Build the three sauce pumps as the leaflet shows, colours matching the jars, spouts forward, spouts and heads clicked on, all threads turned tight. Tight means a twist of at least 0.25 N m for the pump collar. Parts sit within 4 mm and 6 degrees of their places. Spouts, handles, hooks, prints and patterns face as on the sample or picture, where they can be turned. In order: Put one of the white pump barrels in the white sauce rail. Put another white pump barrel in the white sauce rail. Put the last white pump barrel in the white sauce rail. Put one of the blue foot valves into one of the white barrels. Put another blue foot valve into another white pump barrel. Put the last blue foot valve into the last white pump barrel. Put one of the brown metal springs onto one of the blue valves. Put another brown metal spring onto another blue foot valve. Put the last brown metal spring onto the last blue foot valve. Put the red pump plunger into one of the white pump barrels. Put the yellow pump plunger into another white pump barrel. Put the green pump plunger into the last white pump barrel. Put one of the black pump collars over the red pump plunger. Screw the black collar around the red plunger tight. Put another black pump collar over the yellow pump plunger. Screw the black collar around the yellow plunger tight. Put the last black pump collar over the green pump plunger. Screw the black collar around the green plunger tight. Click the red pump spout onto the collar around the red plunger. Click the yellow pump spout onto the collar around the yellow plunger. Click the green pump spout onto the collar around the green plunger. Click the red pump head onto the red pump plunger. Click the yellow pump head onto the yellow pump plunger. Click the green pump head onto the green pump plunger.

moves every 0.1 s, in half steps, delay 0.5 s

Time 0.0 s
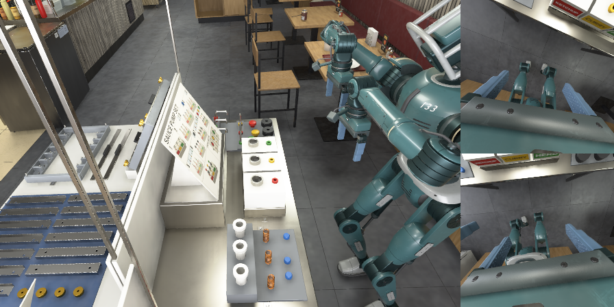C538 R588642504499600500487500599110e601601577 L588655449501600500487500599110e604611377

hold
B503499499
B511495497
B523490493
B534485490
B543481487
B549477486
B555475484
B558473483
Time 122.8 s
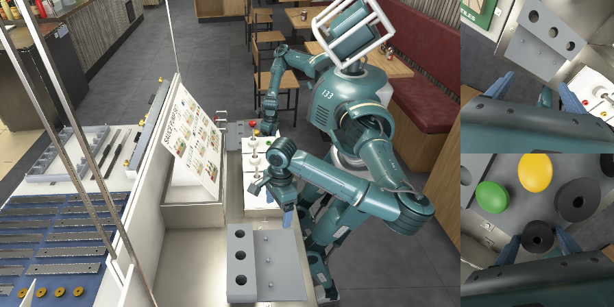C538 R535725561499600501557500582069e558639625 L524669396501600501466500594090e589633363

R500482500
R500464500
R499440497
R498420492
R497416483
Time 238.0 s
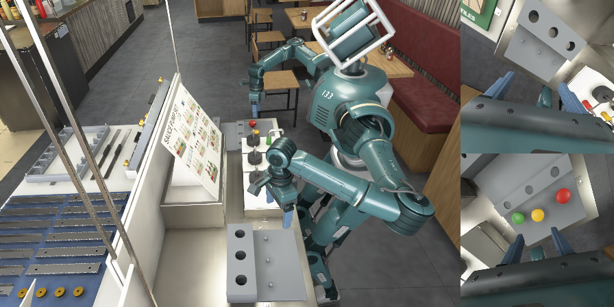C538 R520694579500600500532500595055e573633630 L524669396501600501466500594090e589633363

R498536518502502501500
R499522504502502501500
R500510500
hold
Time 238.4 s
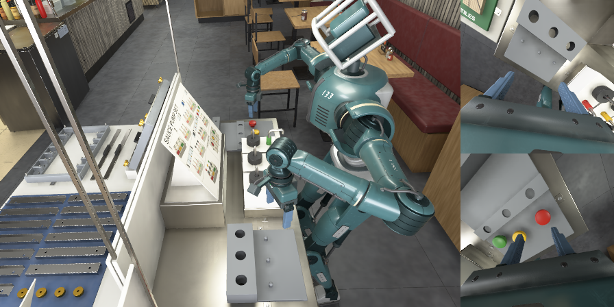C538 R517706598500600500541500591055e582635632 L524669396500600501466500594090e589633363

hold
hold
hold
R500512500
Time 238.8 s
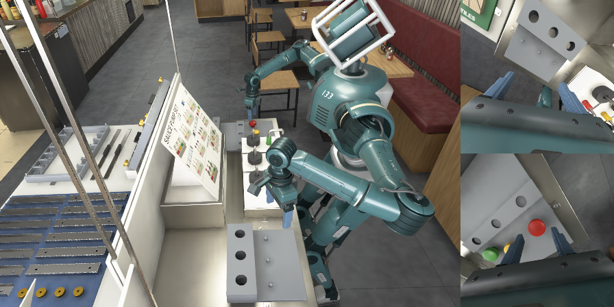C538 R517713602500600501542499591055e582636632 L524669396501600501466500594090e589633363

R500524500
R500532500
R498534499
R500532500e486500500
R500526500e490496501
R498514499
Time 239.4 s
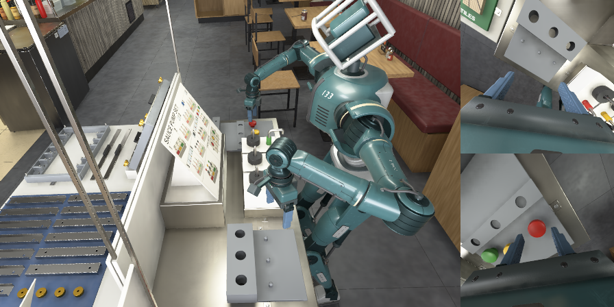C538 R517715602500600501542499591055e582636632 L524669396501600501466500594090e589633363

R500510500
hold
hold
hold
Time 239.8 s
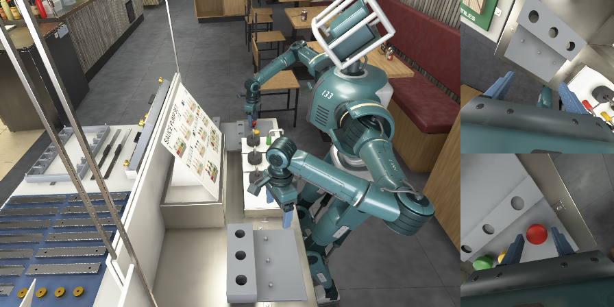C538 R517722602500600501542499591055e578637632 L524669396500600500466500594090e589633363

R500500500500500500460
R500500500500500500460
R500500500500500500460
hold
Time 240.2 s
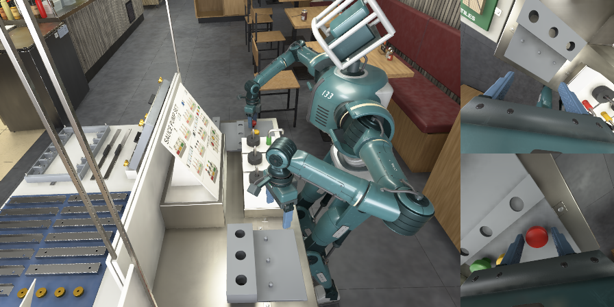C538 R517724602500600501542499591055e578637631 L524669396501600501466500594090e589633363

hold
hold
R500500500500500500460
R500500500500500500460
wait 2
R500490500
R501476498
